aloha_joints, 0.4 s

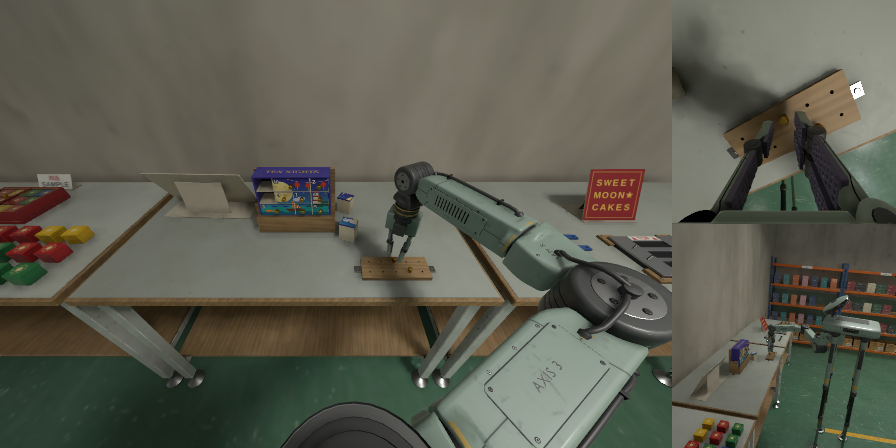R joints 57 100 -88 97 100 -91 -121, 747 -70 64, 0 0 -100, -31 -95 0, 26. Torso joints 618. Base. Head 11 39. Camera 240 17 559, 76 15 -63, 20 -98 0
[0.987, 1.744, -1.537, 1.686, 1.751, -1.584, -2.121, 0.22, 0.618, 0.000, 0.000, 0.000, 0.197, 0.679]

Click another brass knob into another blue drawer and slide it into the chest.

[0.983, 1.726, -1.553, 1.689, 1.726, -1.569, -2.115, 0.22, 0.618, 0.000, 0.000, 0.000, 0.196, 0.679]
